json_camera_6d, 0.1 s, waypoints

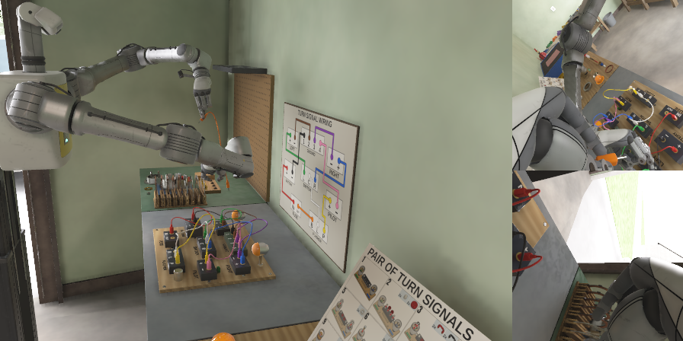R -168 33 1619, -1 49 87, -100 -3 1, 13, tips 15 30 134, 16 71 135, 7 47 80, -11 43 71. L -208 -219 1605, 12 95 28, -10 -27 96, 0, tips 17 -38 134, 17 -60 136, 7 -49 67, -11 -47 60. Base. Camera 680, 3 -96 -27
{"right": {"position": [-0.168, 0.033, 1.619], "rotation": [-0.033, 0.870, -0.491, -0.999, -0.034, 0.008], "gripper": 0.013, "thumb": [0.015, 0.030, 0.134], "index": [0.016, 0.071, 0.135], "middle": [0.007, 0.047, 0.080], "ring": [-0.011, 0.043, 0.071]}, "left": {"position": [-0.208, -0.219, 1.605], "rotation": [-0.988, 0.144, -0.061, -0.098, -0.269, 0.958], "gripper": 0.000, "thumb": [0.017, -0.038, 0.134], "index": [0.017, -0.060, 0.136], "middle": [0.007, -0.049, 0.067], "ring": [-0.011, -0.047, 0.060]}, "base": [0.000, 0.000, 0.000]}

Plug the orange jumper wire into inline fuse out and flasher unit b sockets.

{"right": {"position": [-0.168, 0.033, 1.620], "rotation": [-0.034, 0.871, -0.491, -0.999, -0.034, 0.009], "gripper": 0.013, "thumb": [0.015, 0.030, 0.134], "index": [0.016, 0.072, 0.135], "middle": [0.007, 0.047, 0.080], "ring": [-0.011, 0.044, 0.071]}, "left": {"position": [-0.215, -0.221, 1.601], "rotation": [-0.987, 0.147, -0.060, -0.098, -0.270, 0.958], "gripper": 0.000, "thumb": [0.018, -0.047, 0.132], "index": [0.018, -0.051, 0.133], "middle": [0.007, -0.049, 0.067], "ring": [-0.011, -0.047, 0.059]}, "base": [0.000, 0.000, 0.000]}
